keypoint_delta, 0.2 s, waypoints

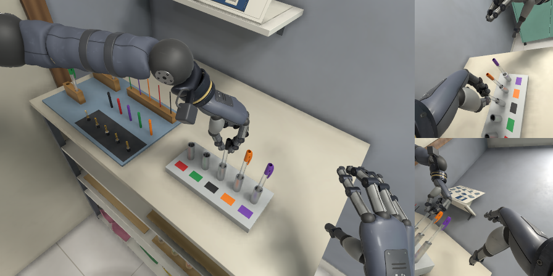R 258 372 215, -7 43 90, -3 -90 42, 96, tips 15 -12 123, 21 106 124, 4 106 125, -13 107 122, -28 104 102. L 75 402 362, 6 100 -1, -99 6 -11, 4, tips 15 -36 124, 24 -56 126, 6 -55 125, -10 -41 61, -22 -40 55. Base. Camera 553, 6 72 69, 100 -8 0

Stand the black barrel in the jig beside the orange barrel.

R500500500t500500500i500500500r500500500 L500499500494501499507500501t500504500i500495500m500495500r500500501l500500500 B500500500
